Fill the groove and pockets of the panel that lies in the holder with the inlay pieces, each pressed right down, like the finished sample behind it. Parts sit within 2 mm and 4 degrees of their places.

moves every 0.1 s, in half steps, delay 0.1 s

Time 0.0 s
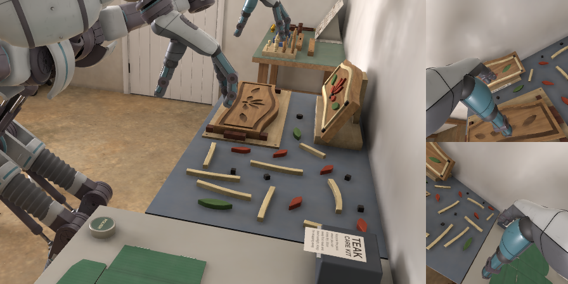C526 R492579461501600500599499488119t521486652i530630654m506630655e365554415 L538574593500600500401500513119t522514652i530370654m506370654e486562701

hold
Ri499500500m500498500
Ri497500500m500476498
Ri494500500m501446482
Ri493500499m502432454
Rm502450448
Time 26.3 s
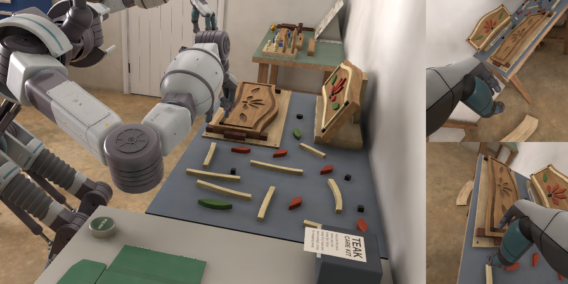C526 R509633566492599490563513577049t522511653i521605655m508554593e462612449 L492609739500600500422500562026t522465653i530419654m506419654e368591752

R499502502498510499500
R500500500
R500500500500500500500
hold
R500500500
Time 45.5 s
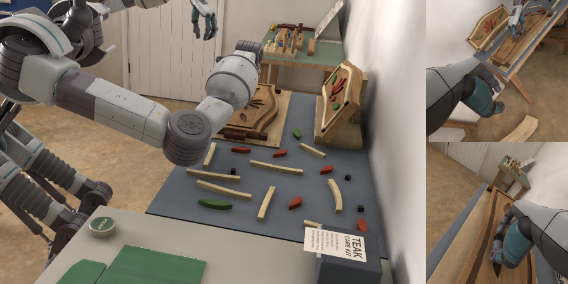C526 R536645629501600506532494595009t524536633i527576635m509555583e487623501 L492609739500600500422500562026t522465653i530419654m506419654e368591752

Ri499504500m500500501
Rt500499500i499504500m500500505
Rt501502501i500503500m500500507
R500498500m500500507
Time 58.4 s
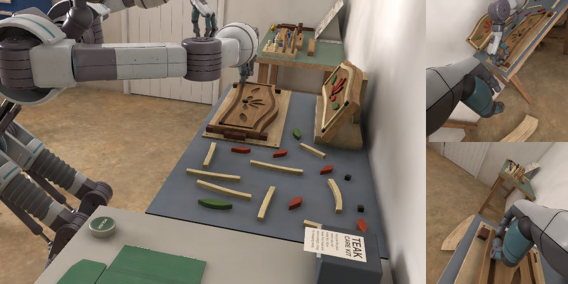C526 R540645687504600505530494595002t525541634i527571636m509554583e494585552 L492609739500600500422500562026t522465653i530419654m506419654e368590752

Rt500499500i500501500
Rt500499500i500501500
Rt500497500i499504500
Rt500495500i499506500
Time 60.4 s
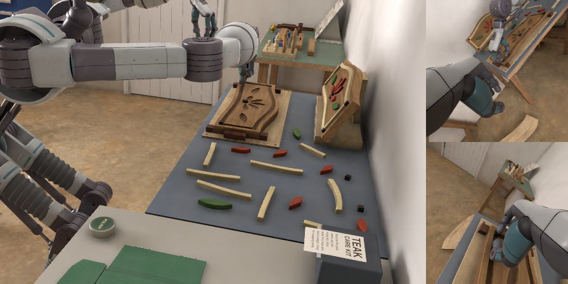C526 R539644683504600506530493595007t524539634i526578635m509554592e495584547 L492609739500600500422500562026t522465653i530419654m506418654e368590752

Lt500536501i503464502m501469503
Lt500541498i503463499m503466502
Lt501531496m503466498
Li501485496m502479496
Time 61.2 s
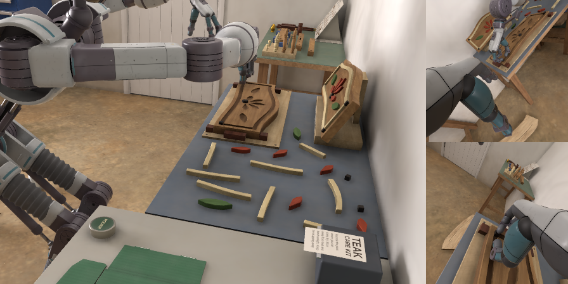C526 R539644683504600506530493595007t524539634i526578635m509554592e495584547 L492609739500600500422500562119t522513652i533373655m509370654e368590752

R500462500 Lt500492501i500507500m500509500
R500446500i500499500e497466497 Lt499490501i500508499m500511500
R498448499i500499499 Lt499489500m500511500
R500468500 Lt499489500i500505499m500511500
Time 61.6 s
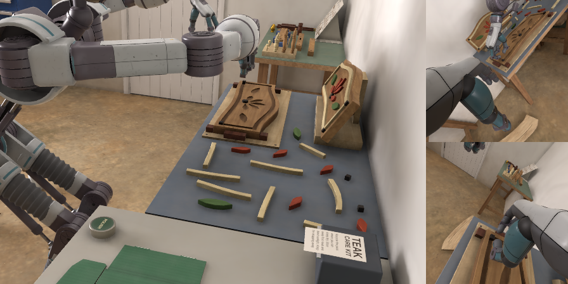C526 R539635683504600506530494595008t524539634i526579637m509554592e494580547 L492609739500600500422500562102t522504653i533383655m509380654e368590752

Lt500489500i500507500m500511500
Lt500489500i500510500m500511500
R501500498 Lt500488500i500511500m500511500
Lt500489500i500511500m500511500
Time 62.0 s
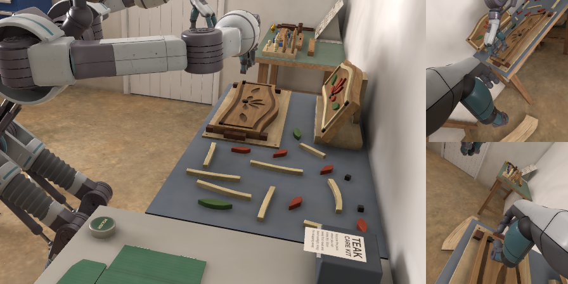C526 R539633683504600505530494595007t524539634i526578636m509554592e494578547 L492610739500600500422500562077t521491653i533392655m509394654e368590752

Lt500490500i500511500m500512500
Lt500491500i500511500m500512500
R499500502 L500500500t500491500i500511500m500512500
Lt500491500i500511500m500511500
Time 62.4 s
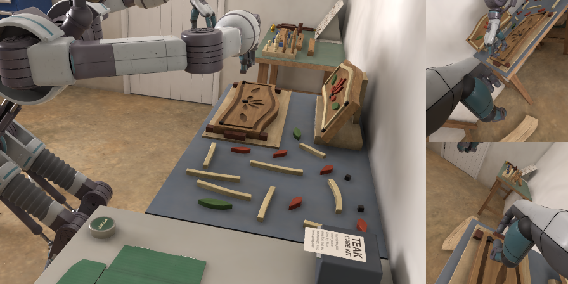C526 R539633682504600505530494595007t524539634i526578636m509554592e494578547 L492609739500600500422500562051t521478653i533405655m509409655e368590752

Lt500491500i500511500m500505500
Lt500491500i500505500m500505500
Lt500497500i500505500
Rt500499500i500501501m500500501 Lt500496500
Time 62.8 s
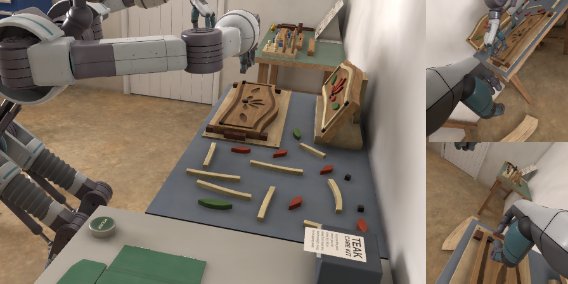C526 R539632683504600505530494595007t524539634i526578636m509554592e494578547 L492609739500600500422500562031t521468653i533416655m509417655e368590752

Rt501493508i499509510m499501510 Lt500498499
Rt500477518i500525518m498508532 Lt500497499i500503499m500502499
Rt501463519i504542517m499539555 Lt500497499
Rt500460511i505540507m500564550
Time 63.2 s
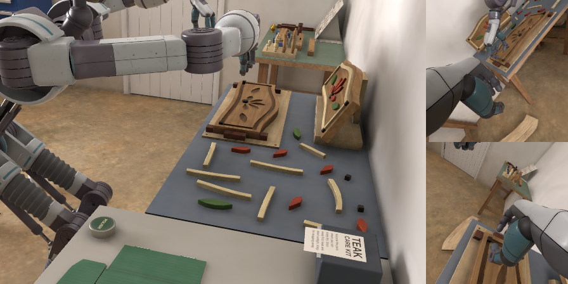C526 R539633683504600505530494595031t524525647i525596651m508556614e494578547 L492609739500600500422500562025t521465653i533420654m509420654e368590752

Rt499470502i507525500m499560529
Rt497484498i505510498m503538506
Rt497492498m502520500
hold
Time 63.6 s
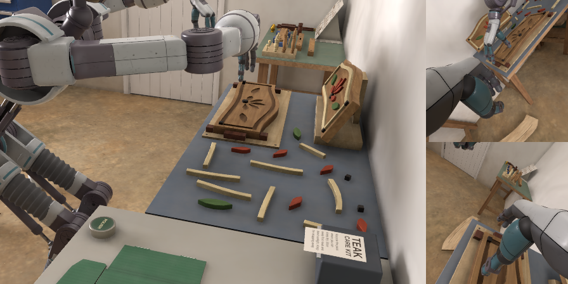C526 R539633683504600505530494595116t523489652i533629654m508622654e494578547 L492609739500600500422500562023t521464652i533421654m509420654e368590752

Lt500499500
R500500497t500508501i501499500m500496500 Lt501496500i500502500m500502500
R500500484500502500500t500512501i501495500m500491500 Lt500502501i500498501m500498501
R499500466500506500500t500514501i500493500m500488500
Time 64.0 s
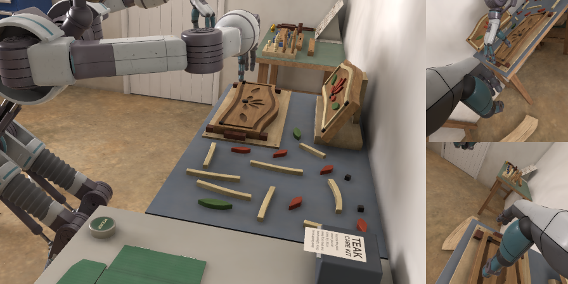C526 R539633682504600505531494595115t522491652i533625655m509627654e494578547 L492609739500600500422500562020t522462652i533422654m509421654e368590752

R501500436500510500500t500512501i500493499m500489501e505482434
R499500406500514500500t500511500m500489500e505482409
R500498386500520500500t500511500i500495499m500489500e503506389 L500498497
R499500378499524502500t500511500i500493500m500489500
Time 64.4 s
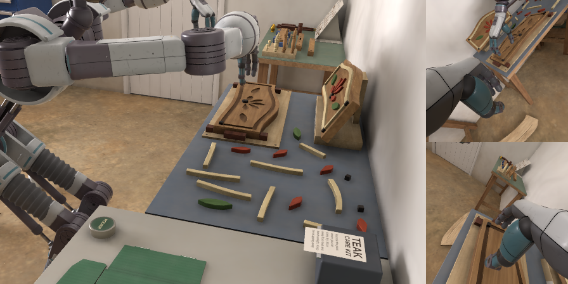C526 R539633666505600505539494592088t522506653i533616655m509613655e495575533 L492609739500600500422500562026t521465653i533419655m509419655e368590752

R499500375500524503500t500511500i500491500m500489500
R498500377499526502500t500511500i500489500m500489500e482484387
R498500377497528503500t500510500i500490500m500489500e475476392
R498500377497528503500t500508500i500490500m500489500e472478399
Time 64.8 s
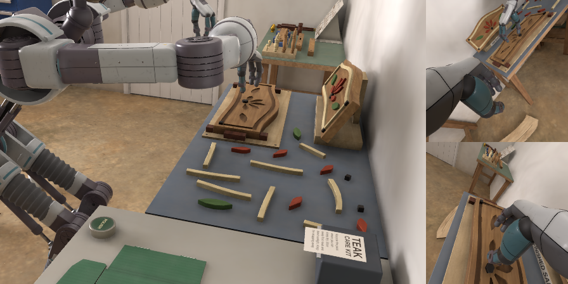C526 R538633639505600505556493583063t522519653i533605655m509599655e493575507 L492609739500600500422500562026t521465653i533419655m509419655e368590752

R499500375499530502500t500508500i500490500m500488500e468486401
R499502375499532502500t500508500i500489500m500488500e464488406
R499500375497532503500t500508500i500488500m500493500e460492407
R499500375497532503500t500508500i500488500m500495500e456490412
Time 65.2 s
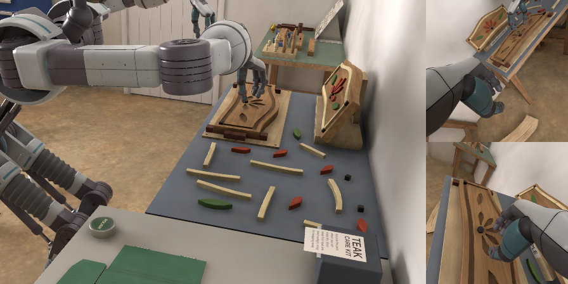C526 R538633612505600504573494568040t522529653i533592655m509585655e486571484 L492609739500600500422500562026t521465653i533419655m509419655e368590752

R499500375497532503500t500502500i500494500m500497500e453494415
R499502375497534500500t500503500i500494500e449494417
R501502376497534500500t500500499i500498500e448496424
R499498378499534502500t500504499i500496499m500498499e444494426
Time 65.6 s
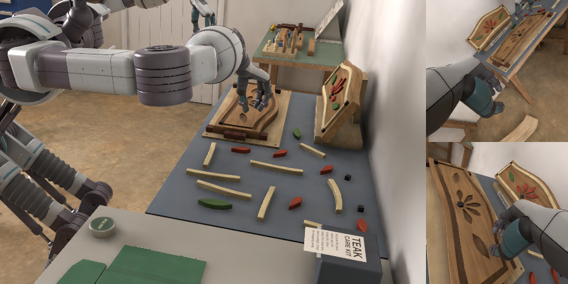C526 R538633585505600502588495548028t522533653i533582655m509581655e475571465 L492609739500600500422500562026t521465653i533419655m509419655e368591752

R496502375497534503500t500501500i500499500m500499500e443500430
R499498375497534503500i500498499e439500429
R499502375497534503500t500502500i500498500m500498500e438502434
R499502375499532502500t500499500i501500500m501500500e437502441
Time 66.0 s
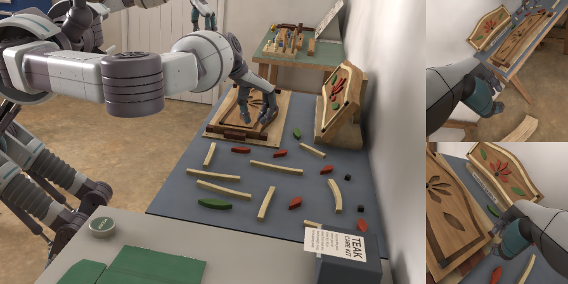C526 R537633558504600501597496525025t522535653i533580654m509580655e462571448 L492609739500600500422500562026t521465653i533419655m509419655e368590752

R500500373499532502500t500500501i500501500m500501500e433504440
R499500375499532502500t500499500e435506447
R499500375499530502500e436506452
R499500375499528502500e433504453
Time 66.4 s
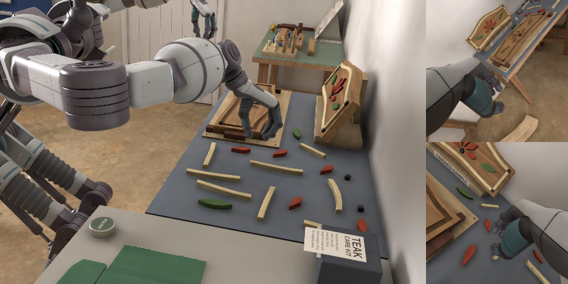C526 R537633531503600501600497501025t522535653i533580654m509581654e448572435 L492609739500600500422500562026t521465653i533419655m509419655e368590752

R498502377499528502500e433506458
R498500377499528502500
R498500377499526502500
R498504379499522502500e439512468
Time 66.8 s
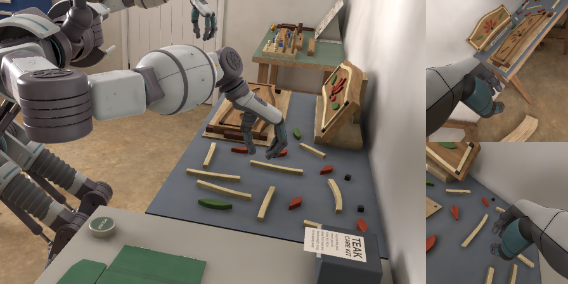C526 R537633504502600500598498480025t522535653i533580654m509581655e433574425 L492609739500600500422500562026t521465653i533419655m509419655e368590752

R499512388499520502500e445508473
R499518401499516502500e454514480
R500526438500510500500e473514488
R502528473500506500500
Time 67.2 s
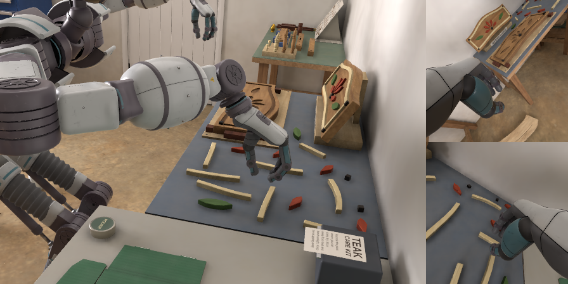C526 R536636481501600500594499467025t522535653i533580654m509581655e420577418 L492609739500600500422500562026t521465653i533419655m509419655e368591752

R501520493
hold
hold
hold
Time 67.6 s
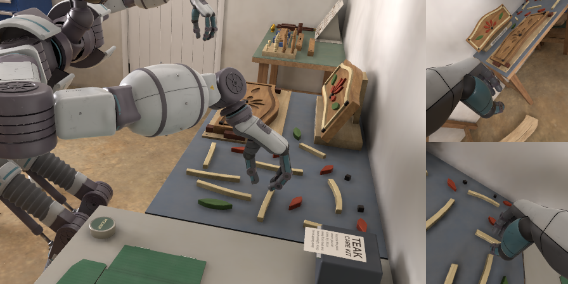C526 R537639479501600500594499466025t522535653i533580654m509581655e419579418 L492609739500600500422500562026t521465653i533419655m509419655e368591752

hold
hold
R500500503
hold
hold
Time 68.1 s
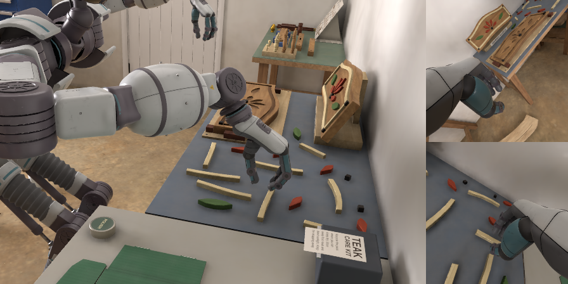C526 R537639480501600500594499466025t522535653i533580654m509581655e419579418 L492609739500600500422500562026t521465653i533419655m509419655e368591752

R500502500
hold
R503502500
R516514503
R529528506500498500500t500501500i500499500m500498500
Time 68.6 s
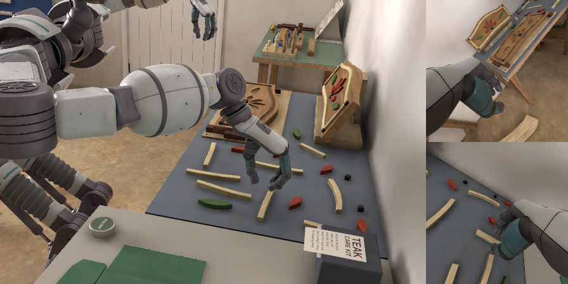C526 R537640480501600500594499466025t522535653i533580654m509581655e419579418 L492609739500600500422500562026t521465653i533419655m509419655e368591752

R526536506i500501500m500499500
R513536503t500504499i500499499m500498499
R503532500t500502500i500498500m500499500
R500524500t500501500i500499500m500499500
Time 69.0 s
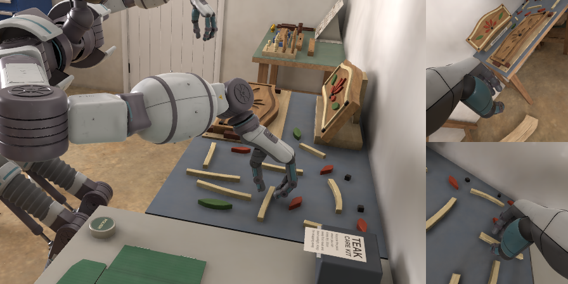C526 R541647481501600500594500467023t522536653i533580654m509579654e424581420 L492609739500600500422500562026t521465653i533419655m509419655e368591752

R500514500t500503499i500499500m500498499
Rt500499500i500501500m501500500
Rm500499500
Rt500502500i500499500m500499500
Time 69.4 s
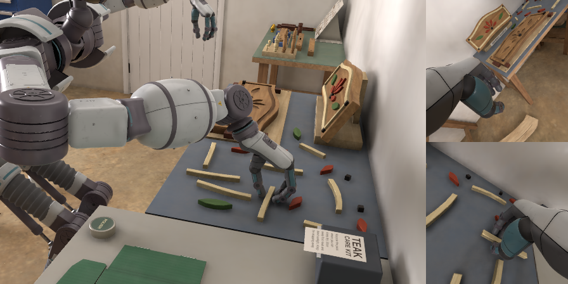C526 R541650481501600500594499467020t521538652i533579654m509578654e424582420 L492609739500600500422500562026t521465653i533419655m509419655e368591752

Rt500504500i500498500m500498500
Rm500498499
Rt501505499i500498499m500498499
Ri500498499m500498499
Ri500498500
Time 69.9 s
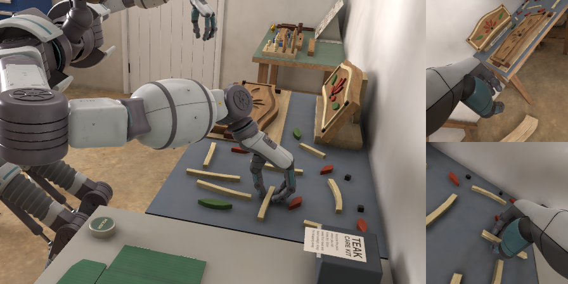C526 R541650481501600500594499467016t521540652i533577654m509576653e424582420 L492609739500600500422500562026t521465653i533419655m509419655e368591752

Rt500502500
hold
Rt500502500m500499500
R500500500i500499500
Rt500503500
Rm500498500
R501500498i500499500
